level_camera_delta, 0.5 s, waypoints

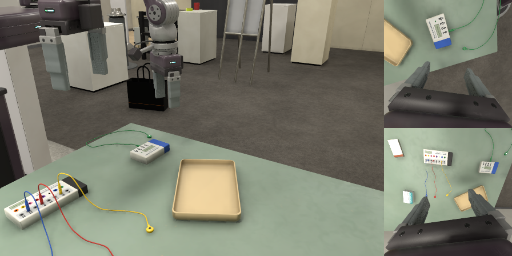R -192 143 547, 0 100 0, 36 0 93, 94. L -71 288 840, 1 100 0, -47 0 88, 84. Camera 424, 0 41 91, 100 1 0

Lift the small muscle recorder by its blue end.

R500500500500500500500 L477530460499442500500
